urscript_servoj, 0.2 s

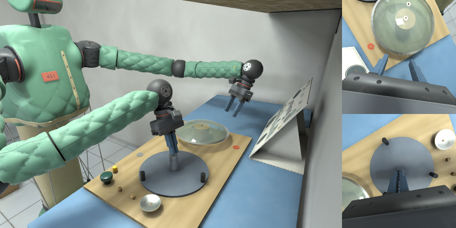R joints 69 27 -70 104 -125 101 83, 800 -19 926, 29 -8 -95, -27 -96 0, 4. L joints 72 44 -64 73 -82 106 -104, 885 358 950, -29 -31 -91, -73 69 0, 57. Torso joints 643. Base. Camera 1123 -538 1325, -49 78 -39, 85 53 -3
servoj([1.2057, 0.4703, -1.2279, 1.8086, -2.1739, 1.7707, 1.4524]) # right
rq_move(245) # right
servoj([1.2599, 0.7641, -1.1095, 1.2662, -1.4359, 1.8434, -1.8096]) # left
rq_move(123) # left
set_torso([0.643])
set_base([0.000, 0.000, 0.0000])

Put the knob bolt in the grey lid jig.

servoj([1.1943, 0.4697, -1.2372, 1.7972, -2.1837, 1.7561, 1.4470]) # right
rq_move(255) # right
servoj([1.2605, 0.7612, -1.1104, 1.2606, -1.4367, 1.8443, -1.8119]) # left
set_base([0.000, 0.000, -0.0005])
